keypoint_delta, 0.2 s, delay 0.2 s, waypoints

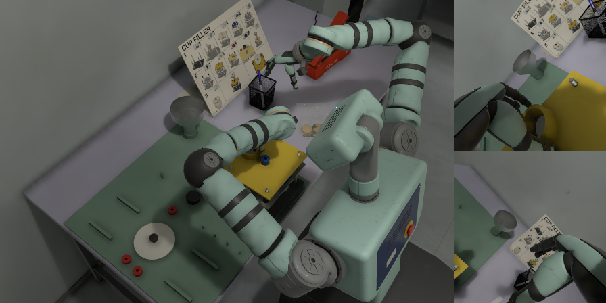R 152 898 1005, 0 100 0, -78 0 62, 81, tips 13 -10 103, 18 89 104, 3 90 105. L 59 1046 865, -1 100 -3, 78 -1 -63, 42, tips 13 -2 105, 13 -76 105, 5 -36 61. Base. Camera 1993, -1 78 63, 100 1 0

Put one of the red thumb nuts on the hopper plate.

R500500500500500500500500500 L498494498498499504505499498t500500500i500500500m500500501 B500500500
